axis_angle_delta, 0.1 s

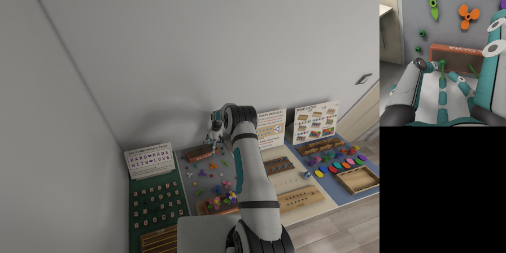R 708 -25 111, 0 0 -100, 47 89 0, 26, tips 0 -21 146, 112 -36 130, 12 17 147, -12 17 147, -107 -35 134. Base. Camera 25 182 1009, 69 -4 -73, -5 -100 0

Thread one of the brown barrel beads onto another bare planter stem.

position: -0.4 0.6 5.3; rotation: -0.01 0.02 -1.00 3.0; gripper: 2.6; thumb: 0.0 0.0 0.0; index: 0.0 0.0 0.0; middle: 0.0 0.0 0.0; ring: 0.0 0.0 0.0; little: -0.4 -0.1 -0.4
